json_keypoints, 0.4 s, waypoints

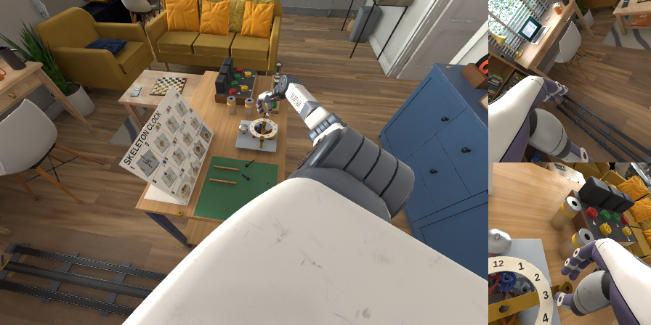R 481 -707 106, 0 0 -100, 98 -20 0, 26, tips 16 24 125, 24 65 125, 6 65 125, -10 41 66, -22 39 60. L 538 151 493, 0 0 -100, -100 0 0, 96, tips 15 12 123, 21 -106 124, 4 -106 125, -13 -107 122, -28 -104 102. Base. Head -52 55. Camera 94 -56 738, 36 -45 -82, -78 -62 0
{"right": {"points": [481.3, -706.6, 226.3, 459.0, -702.0, 106.3, 504.0, -711.3, 106.3], "thumb": [16.4, 24.2, 125.5], "index": [23.6, 65.1, 125.3], "middle": [6.2, 65.4, 125.2], "ring": [-9.7, 40.6, 66.3], "little": [-21.5, 38.9, 59.9]}, "left": {"points": [538.3, 151.6, 613.0, 480.4, 151.4, 493.0, 596.4, 151.5, 493.0], "thumb": [15.1, 12.0, 123.1], "index": [21.1, -105.6, 124.2], "middle": [4.0, -106.2, 125.3], "ring": [-12.5, -106.9, 121.5], "little": [-28.1, -104.4, 102.2]}, "base": [0.0, 0.0, 0.000], "head": [-0.901, 0.959]}

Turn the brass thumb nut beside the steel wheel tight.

{"right": {"points": [504.5, -709.6, 225.8, 488.4, -706.1, 105.8, 521.0, -712.9, 105.8], "thumb": [16.6, 27.8, 124.5], "index": [23.5, 64.4, 125.3], "middle": [6.2, 65.5, 125.2], "ring": [-9.7, 40.6, 66.5], "little": [-21.4, 38.9, 60.0]}, "left": {"points": [539.3, 150.8, 612.9, 481.3, 150.7, 492.9, 597.3, 150.8, 492.8]}, "base": [0.1, 0.0, 0.000]}
